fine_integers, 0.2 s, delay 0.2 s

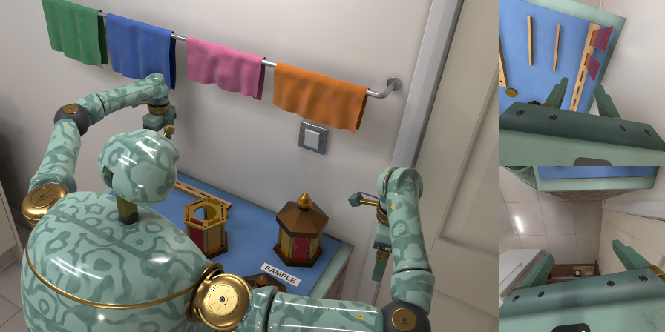R 410 -434 273, 0 -1 -100, 98 20 0, 110. L 600 364 180, 0 0 -100, 100 1 0, 52. Base. Camera -446 -561 1119, 70 39 -60, 52 -86 4
41034,-43412,27348,19833,24294,-86,11000,59950,36388,17970,-22108,-22302,63,5169,0,0,0

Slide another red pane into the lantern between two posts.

41040,-43431,27344,19836,24296,-91,11000,60875,38669,16506,-22099,-22295,-60,5169,5,5,0
